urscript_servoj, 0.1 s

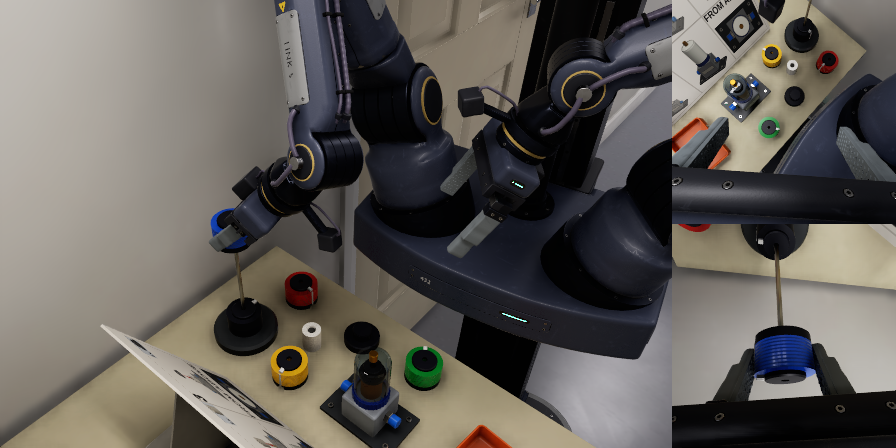R joints -4 18 7 135 -72 70 -30, 313 -325 1026, 5 -67 -74, 100 8 0, 55. L joints -42 2 21 137 -19 31 14, 211 -40 1103, 22 -43 -88, -88 -47 0, 110. Torso joints 587. Base. Camera 818 144 1622, -65 -38 -66, -51 86 1
servoj([-0.0627, 0.3182, 0.1232, 2.3638, -1.2583, 1.2212, -0.5179]) # right
rq_move(128) # right
servoj([-0.7335, 0.0411, 0.3616, 2.3933, -0.3284, 0.5375, 0.2361]) # left
rq_move(0) # left
set_torso([0.587])
set_base([0.000, 0.000, 0.0000])

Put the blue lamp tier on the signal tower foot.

servoj([-0.0558, 0.3692, 0.1103, 2.3737, -1.2983, 1.1964, -0.4584]) # right
rq_move(142) # right
set_base([0.000, 0.000, 0.0006])
